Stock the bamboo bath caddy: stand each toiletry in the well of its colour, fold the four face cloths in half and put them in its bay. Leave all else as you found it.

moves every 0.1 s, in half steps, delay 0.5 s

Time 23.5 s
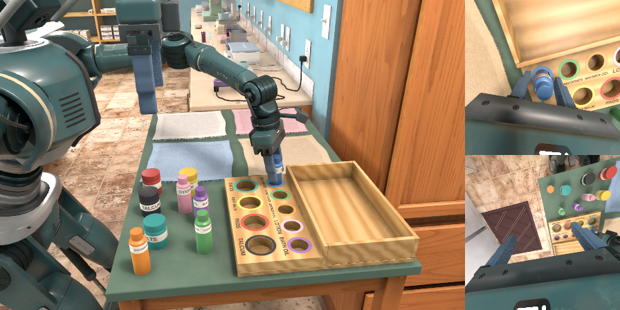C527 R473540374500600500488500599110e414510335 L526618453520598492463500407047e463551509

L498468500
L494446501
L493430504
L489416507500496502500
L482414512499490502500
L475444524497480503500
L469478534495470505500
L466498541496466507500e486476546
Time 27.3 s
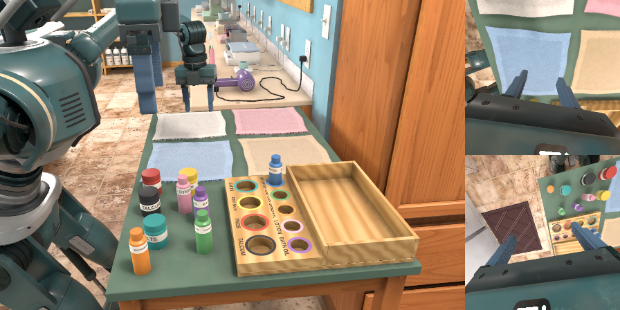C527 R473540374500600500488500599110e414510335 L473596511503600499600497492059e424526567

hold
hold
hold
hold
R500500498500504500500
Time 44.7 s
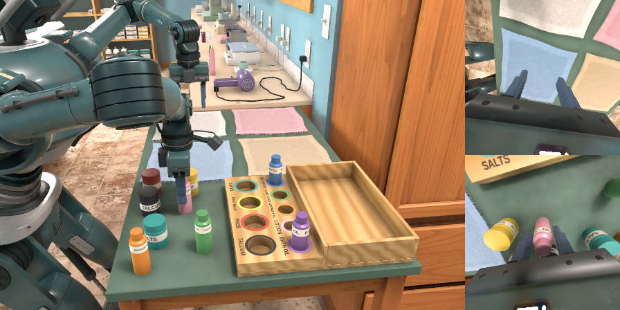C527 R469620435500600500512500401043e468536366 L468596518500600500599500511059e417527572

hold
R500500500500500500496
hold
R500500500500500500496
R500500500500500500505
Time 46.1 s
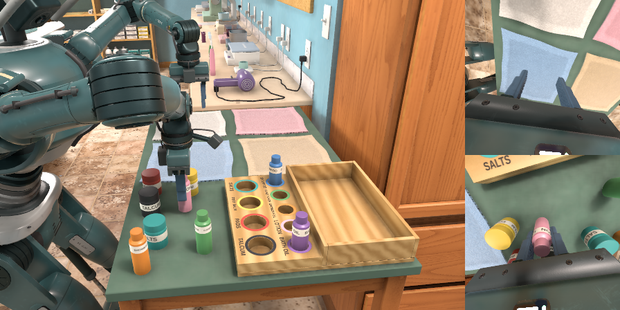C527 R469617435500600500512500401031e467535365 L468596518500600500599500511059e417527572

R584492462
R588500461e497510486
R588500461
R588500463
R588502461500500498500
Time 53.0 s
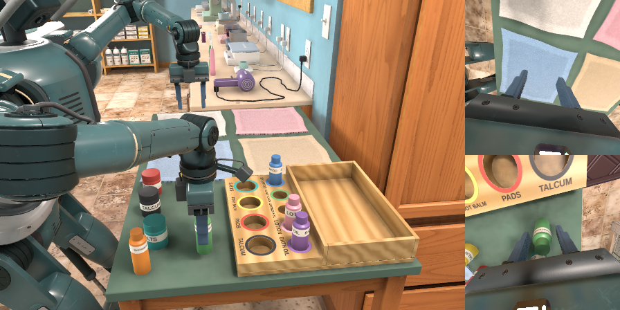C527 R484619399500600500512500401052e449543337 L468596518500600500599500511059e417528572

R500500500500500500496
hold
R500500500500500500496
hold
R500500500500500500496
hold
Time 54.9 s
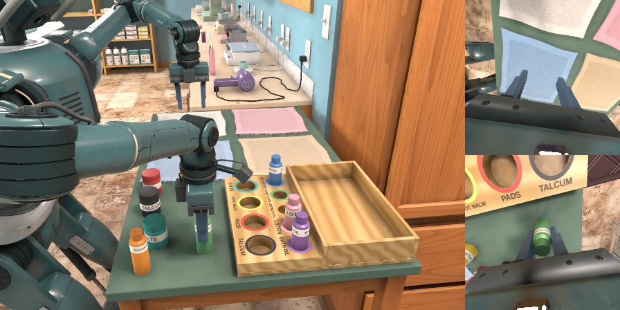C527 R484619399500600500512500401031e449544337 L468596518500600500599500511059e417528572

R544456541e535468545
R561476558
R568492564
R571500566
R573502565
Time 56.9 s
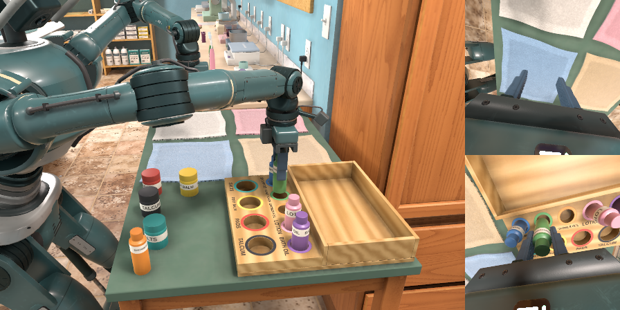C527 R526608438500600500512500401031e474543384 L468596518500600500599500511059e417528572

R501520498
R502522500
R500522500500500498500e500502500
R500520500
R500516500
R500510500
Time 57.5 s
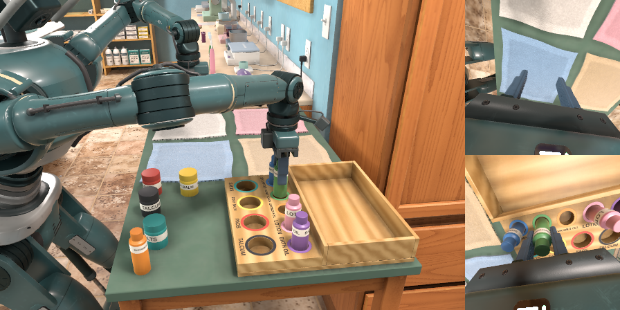C527 R526612437499600500512500401031e475545384 L468596518500600500599500511059e417528572

hold
hold
R500500500500500500511
hold
hold
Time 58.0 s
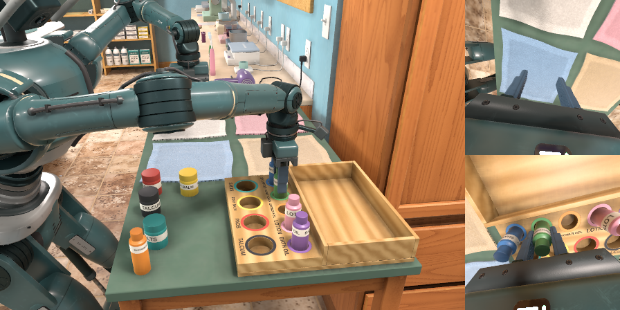C527 R526616437500600500512500401031e475546385 L468596518500600500599500511059e417528572

hold
hold
hold
R500488500
R500472500
R500448500
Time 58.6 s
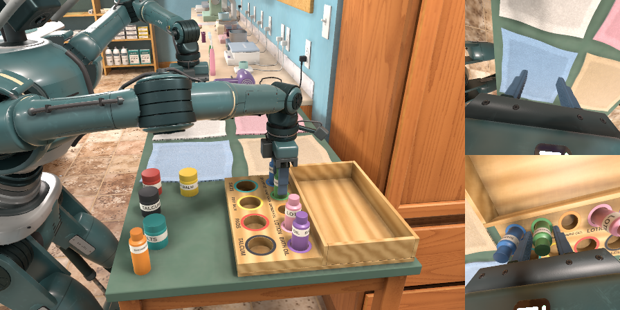C527 R526616437500600500512500401042e475546385 L468596518500600500599500511059e417528572

R498434499
R480434486
R460448470
R441470456
R428492447500500502503
R421504442
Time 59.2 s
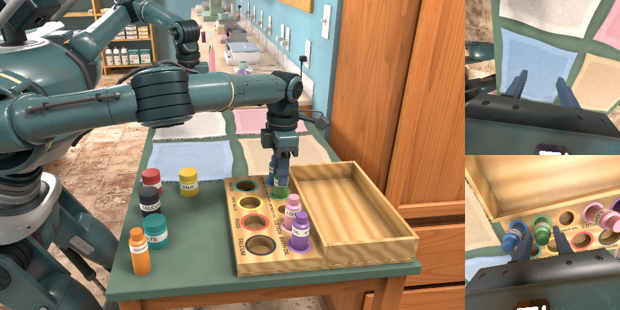C527 R526608437500600500512500401042e474544384 L468596518500600500599500511059e417528572

R421504442e459484419
R421504442
R421504442
R421504442
R421504442500500502504
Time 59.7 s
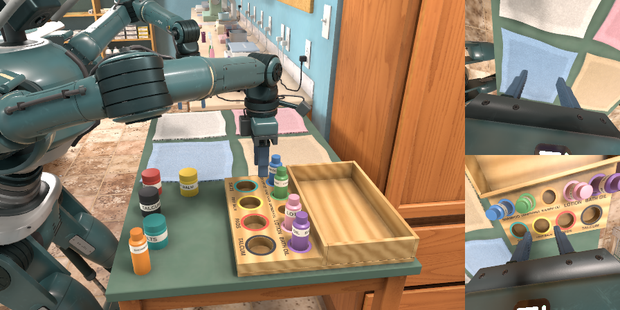C527 R512599427500600500512500401045e469536369 L468596518500600500599500511059e417528572

R421504442
R421504442
R421504442
R421502442
R423502442e421532442
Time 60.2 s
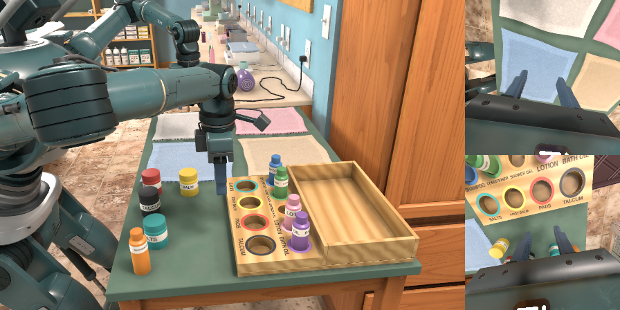C527 R491600412501600500512500401045e456534348 L468596518500600500599500511059e417528572

R423504444499500502503
R431504450
R443504458
R465510473500500500500
R483518488
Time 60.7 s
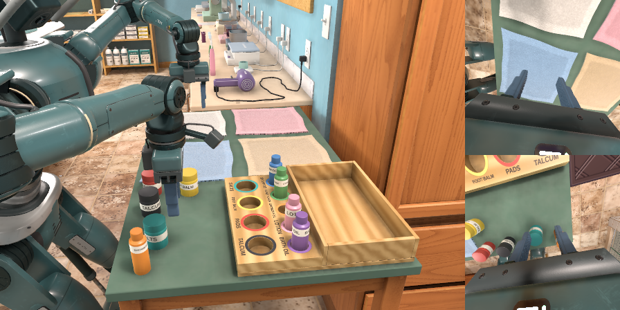C527 R470601396501600500511500401049e438541330 L468596518500600500599500511059e417528572

hold
hold
R500500500
hold
R500502500
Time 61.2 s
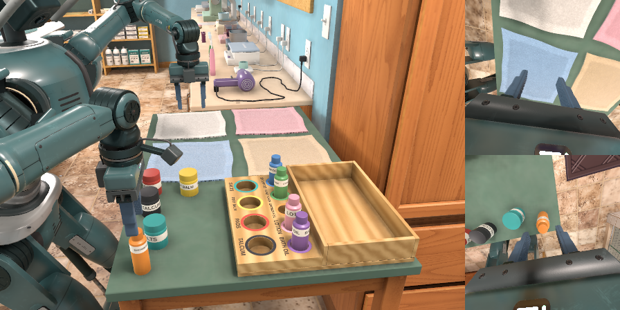C527 R455603385501600500511500401052e419552320 L467596518500600500599500511059e417528572

R502510501
R504520501
R504534501
R502544501
R500546500
R498544500
R498536500
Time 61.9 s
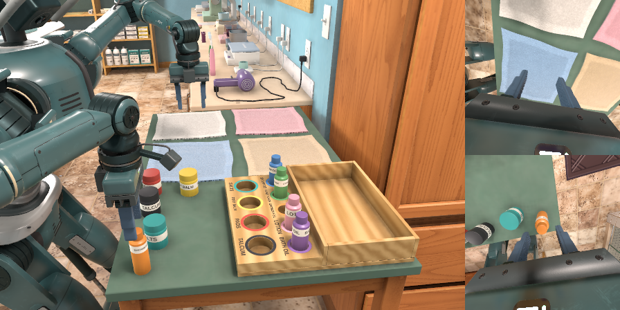C527 R455605385500600500511500401052e419553319 L468596518500600500599500511059e417528572

R500522500
R502510500
hold
hold
hold
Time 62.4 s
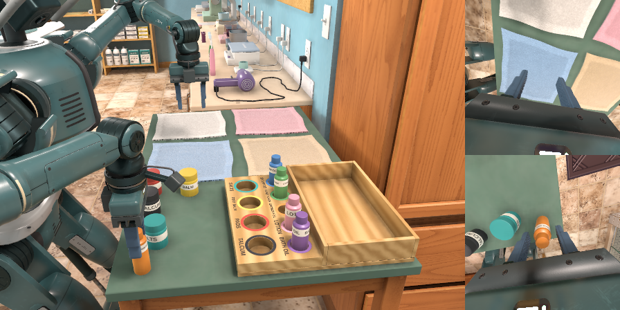C527 R455616385500600500511500401052e420555320 L468596518500600500599500511059e417528572

R500500498500500500496
hold
R500500500500500500496
hold
R500500500500500500496
hold
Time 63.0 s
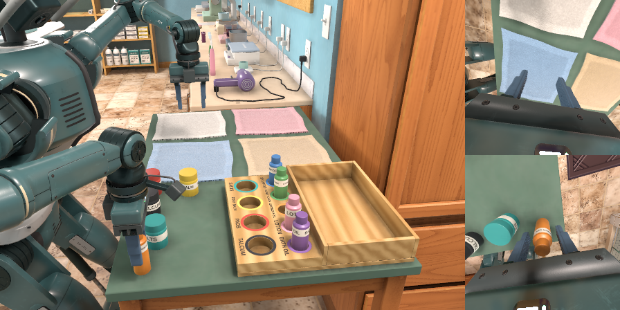C527 R455619386500600500511500401052e420555320 L468596518500600500599500511059e417528572

R500500500500500500496
hold
R500500500500500500496
hold
R500500500500500500496
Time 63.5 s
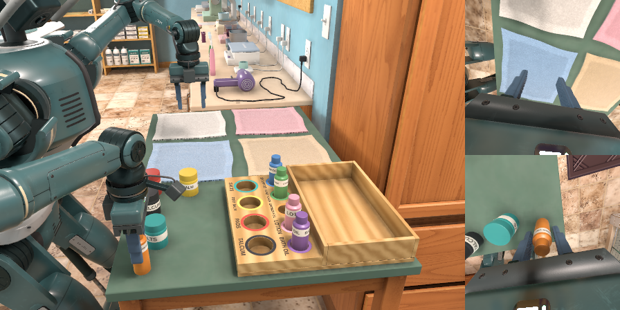C527 R455619385500600500511500401040e420555320 L468596518500600500599500511059e417528572

hold
R500500500500500500496
R500500500500500500505
hold
hold
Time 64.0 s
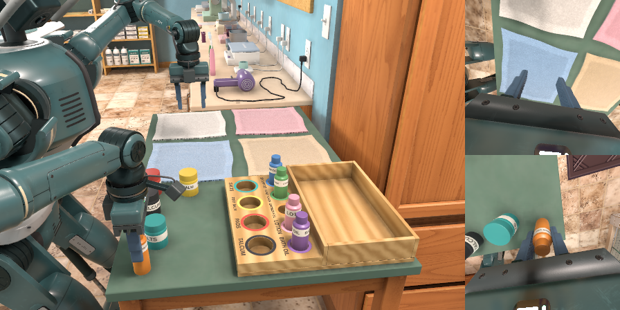C527 R455619385500600500511500401032e420555320 L468596518500600500599500511059e417528572

R500486500
R500470500
R500448502
R507432504
R531440519
R558460538
R577482550
R582496553
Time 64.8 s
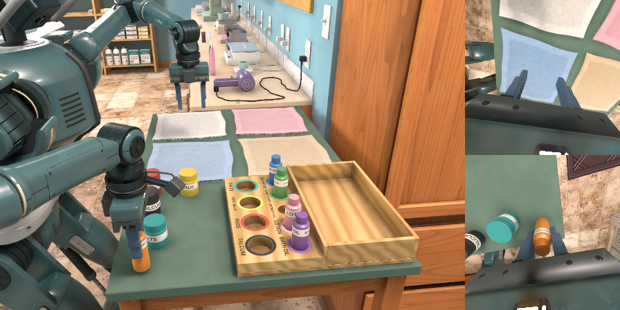C527 R455615385500600500511500401031e419555319 L468596518500600500599500511059e417528572

R584500554e581460559
R584500554
R586502554
R584502552
R584500552
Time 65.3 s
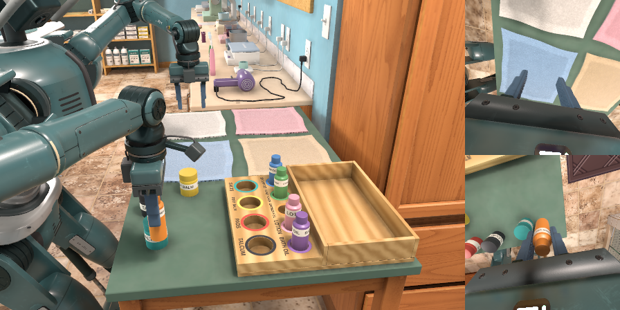C527 R466604392500600500511500401031e432546325 L468596518500600500599500511059e417528572

R586500552500500498500
R589502547e550494573
R592502542
R596500533
R596500525
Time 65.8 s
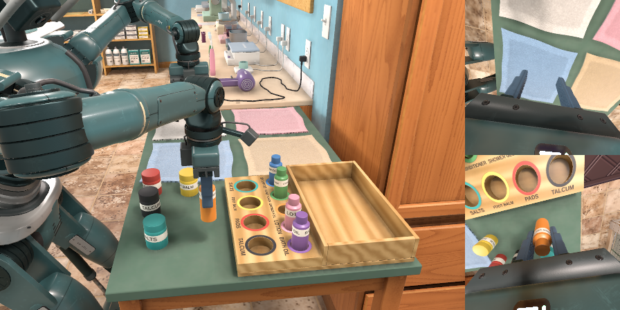C527 R489604407499600500511500401031e453539342 L468596518500600500599500511059e417528572

R586506517
R569514513
R541520507
R515524501
R503516495
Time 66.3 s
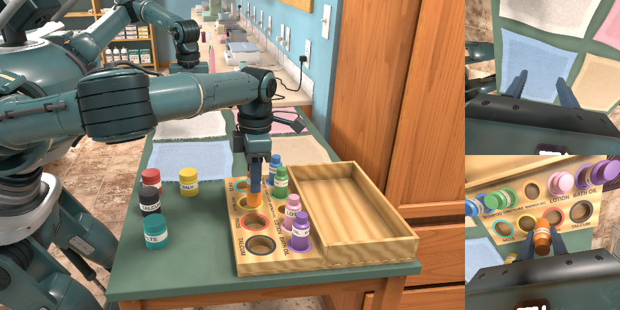C527 R513603420499600500511500401031e466539362 L468596518500600500599500511059e417528572

hold
R500500498
hold
R500500500
R502506500
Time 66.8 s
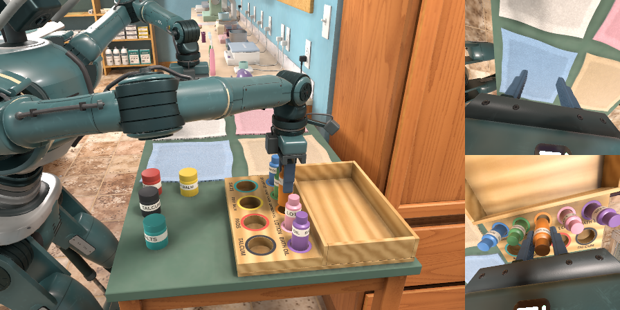C527 R528607423500600500512500401031e472544373 L468596518500600500599500511059e417528572

R504512499
R501518498
R500520498
R500522500
R500520500
R500518500
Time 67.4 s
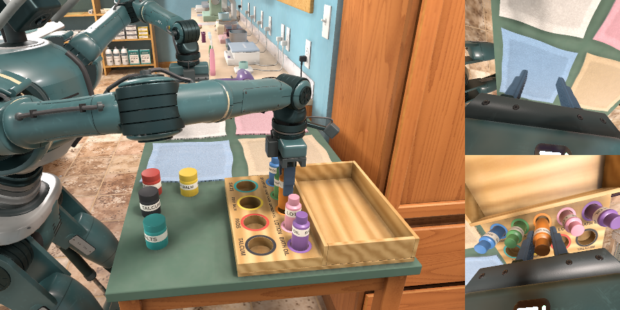C527 R528609423500600500511500401031e472544373 L468596518500600500599500511059e417528572

R500516500
hold
hold
hold
R500502500500500500510
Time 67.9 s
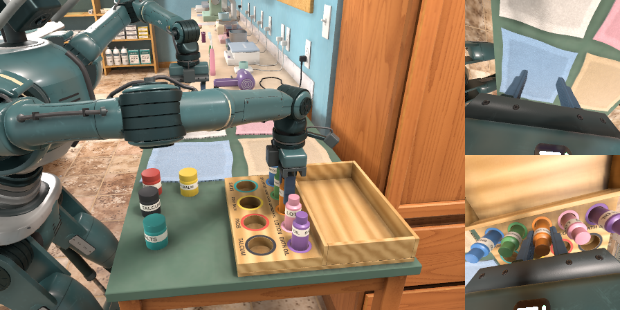C527 R528614422500600500511500401031e473547373 L468596518500600500599500511059e417528572

hold
hold
hold
hold
hold
R500484500
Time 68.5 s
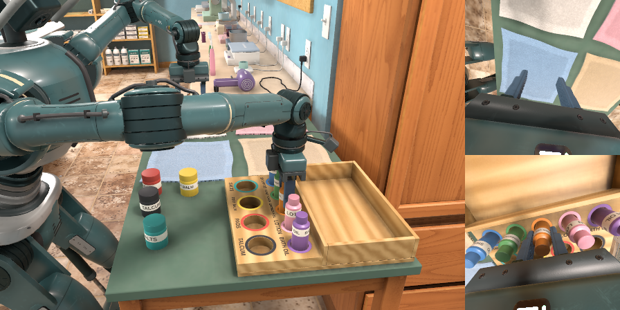C527 R528616422500600500511500401039e473548373 L468596518500600500599500511059e417528572

R500466500
R500444500
R497430503500500500504
R473436515e490460494
R445456529500500500504e487460489
R426478542
R414496547500500500504
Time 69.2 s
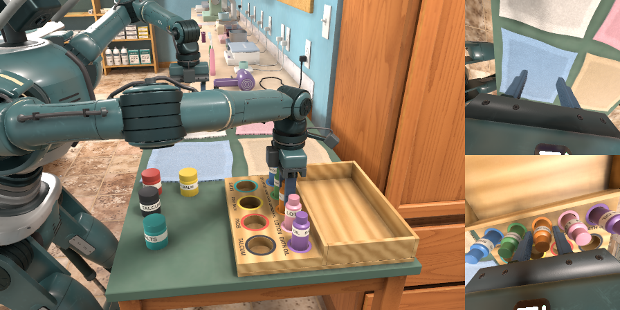C527 R528613422500600500511500401041e473546373 L468596518500600500599500511059e417528572

R409504550
R409504550500500502504
R411504549
R411504549500500502504
R411504549
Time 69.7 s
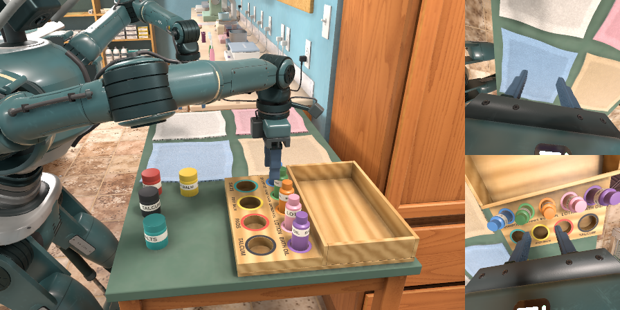C527 R518599428500600500511500401049e470537371 L468596518500600500599500511059e417528572

R409504550500500500505
R411506551
R416512546e504484544
R438534533500500502500
R465554518
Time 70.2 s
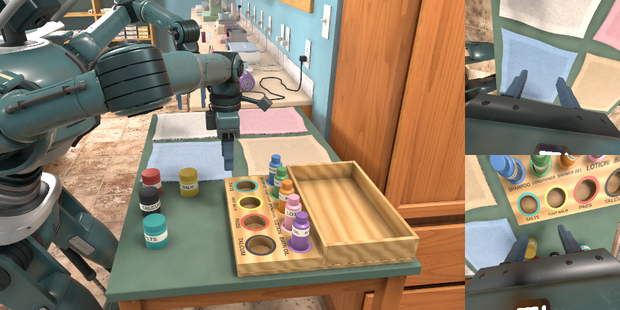C527 R494601442500600500511500401061e469533372 L468596518500600500599500511059e417528572

R487552507
R497536503
R500518500
hold
hold
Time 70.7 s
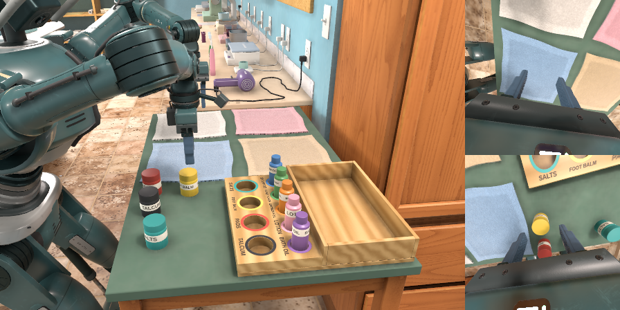C527 R471606454501600500511500401066e471531383 L467596518500600500599500511059e417528572

hold
R500510500
R502522500
R502534500
R500540500
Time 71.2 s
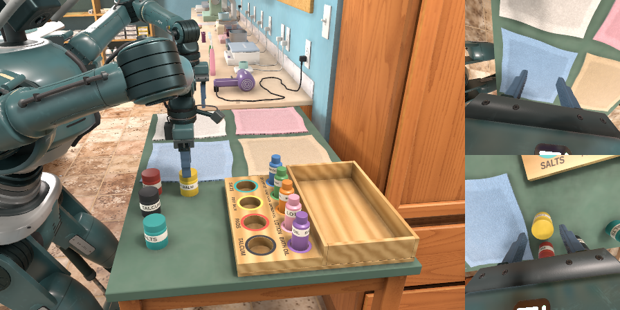C527 R470613455500600500511500401066e472534384 L468596518500600500599500511059e417528572

R500534500
R500524500
R500512500
hold
hold
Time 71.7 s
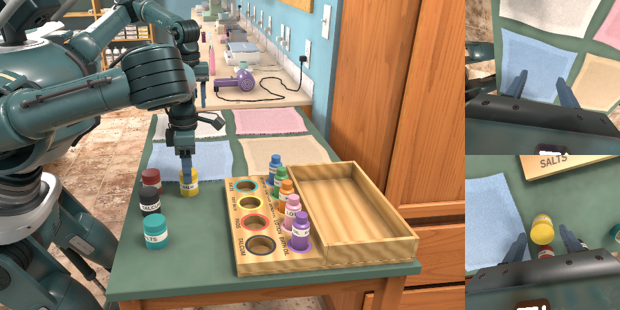C527 R470619455500600500511500401066e473537385 L468596518500600500599500511059e417528572

R500500500500500500496
hold
R500500500500500500496
R500500500500500500496
R500500500500500500496
R500500500500500500496
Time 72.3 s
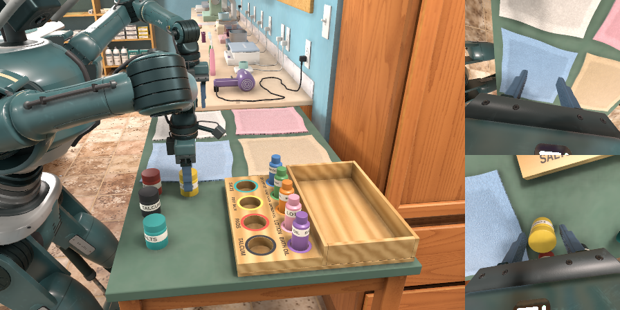C527 R470623455500600500511500401066e473539385 L468596518500600500599500511059e417528572

R500500500500500500496
R500500500500500500496
R500500500500500500496
R500500500500500500496
R500500500500500500496
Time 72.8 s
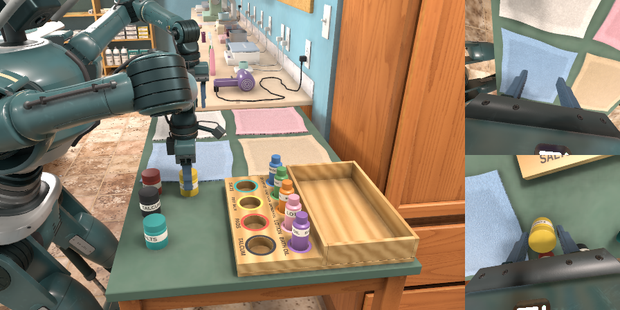C527 R470623455500600500511500401054e473539385 L468596518500600500599500511059e417528572

R500500498500500500496
hold
R500500500500500500496
hold
hold
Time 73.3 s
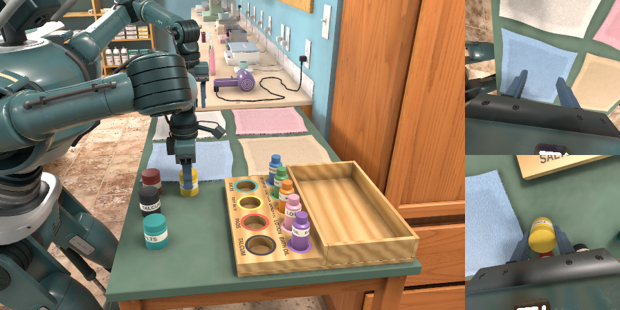C527 R470623455500600500511500401046e473539385 L468596518500600500599500511059e417528572

R500488500500500500505
R500474500
R500456500
R505442497
R528446481
R552462467
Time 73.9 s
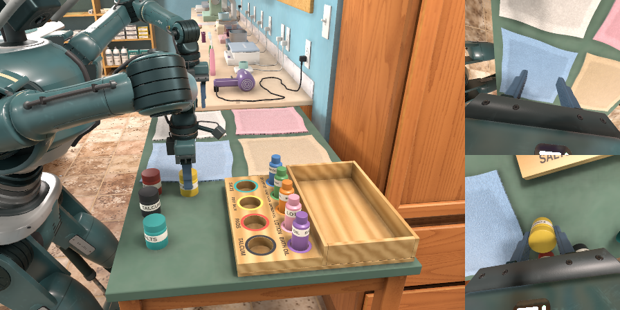C527 R470622455500600500511500401045e473539385 L468596518500600500599500511059e417528572

R568482456e491498459
R575494452e491502463
R577500451
R575500450
R575500450
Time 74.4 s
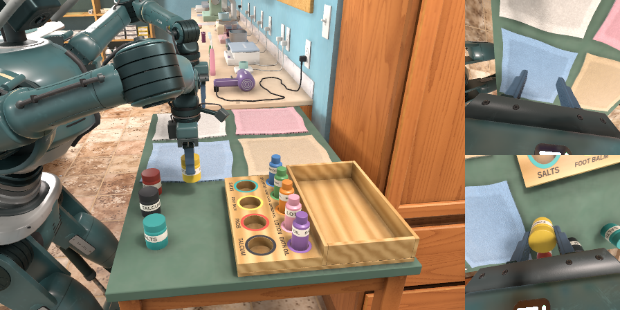C527 R474610452500600500511500401045e471534381 L467596518500600500599500511059e417528572

R573500452
R566502456
R553502465
R532508478
R512516491
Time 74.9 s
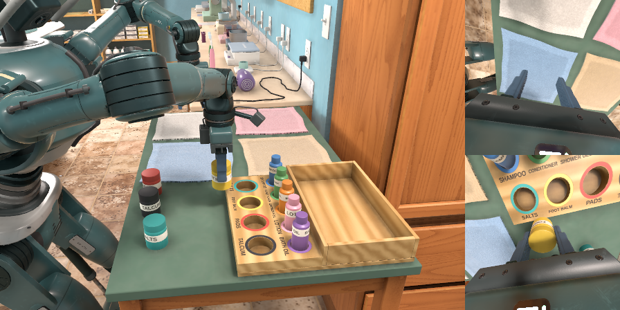C527 R494609439500600500511500401045e469536371 L468596518500600500599500511059e417528572

R504512499
R500504502
hold
hold
R502506501
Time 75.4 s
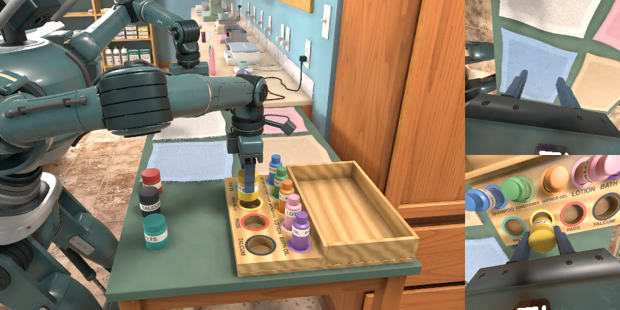C527 R508611430500600500511500401045e469540367 L468596518500600500599500511059e417528572

R504512501
R504518501
R502520500
R500520500
R500520500
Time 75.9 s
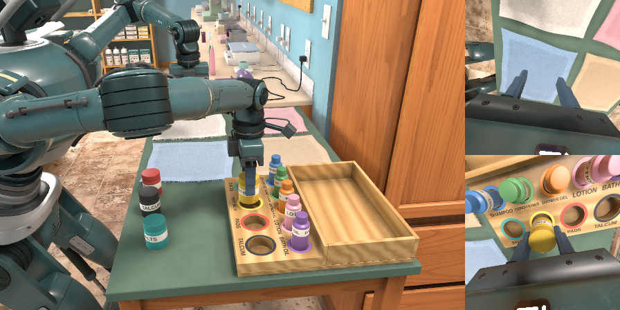C527 R508611430500600500511500401045e469540367 L468596518500600500599500511059e417528572

R500520500
R500516500
R500508500
hold
hold
